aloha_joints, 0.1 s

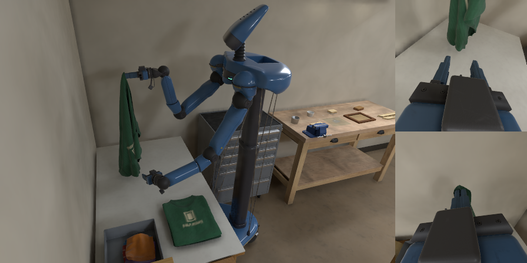R joints -15 49 117 -15 -81 4, 700 -111 760, 100 0 -7, 0 -100 0, 2. L joints 14 25 54 70 -80 -98, 629 143 194, 33 -87 -36, -94 -35 0, 50. Torso joints 843. Base. Camera 674 1450 1206, -23 -85 -48, -97 25 3
[0.250, 0.436, 0.937, 1.221, -1.396, -1.716, 0.53, -0.257, 0.856, 2.039, -0.257, -1.407, 0.062, 0.02, 0.843, 0.000, 0.000, 0.000]

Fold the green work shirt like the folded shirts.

[0.250, 0.436, 0.937, 1.220, -1.395, -1.715, 0.53, -0.256, 0.856, 2.039, -0.257, -1.405, 0.064, 0.03, 0.843, 0.000, 0.000, 0.000]
